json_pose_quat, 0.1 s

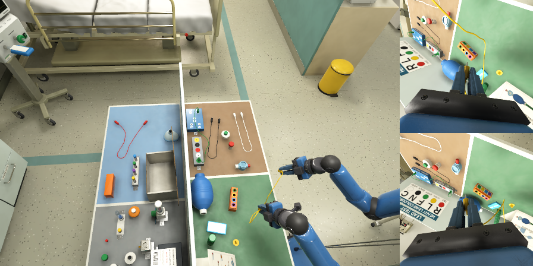R 537 -242 262, 65 5 -76, -64 58 -50, 13. L 583 -22 260, 44 -33 -83, -51 67 -54, 13. Base. Camera 756 402 1338, 18 -53 -83, -92 -38 4
{"right": {"position": [0.537, -0.242, 0.262], "rotation": [0.316, -0.437, 0.831, -0.137], "gripper": 0.013}, "left": {"position": [0.583, -0.022, 0.260], "rotation": [0.155, -0.327, 0.900, -0.242], "gripper": 0.013}, "base": [0.000, 0.000, 0.000]}

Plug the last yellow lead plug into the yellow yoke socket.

{"right": {"position": [0.548, -0.260, 0.270], "rotation": [0.312, -0.396, 0.853, -0.135], "gripper": 0.000}, "left": {"position": [0.583, -0.018, 0.268], "rotation": [0.234, -0.306, 0.893, -0.232], "gripper": 0.000}}
